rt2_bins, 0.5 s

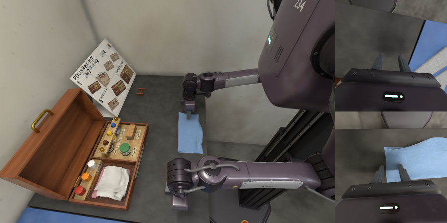R 347 -159 839, 0 4 -100, -16 99 4, 41. L 325 273 882, 0 0 -100, -16 99 0, 41. Base. Camera 301 431 1508, 18 -65 -74, -98 -21 -5

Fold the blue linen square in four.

0 128 128 125 128 128 128 160 128 128 128 128 128 128 160 128 128 128
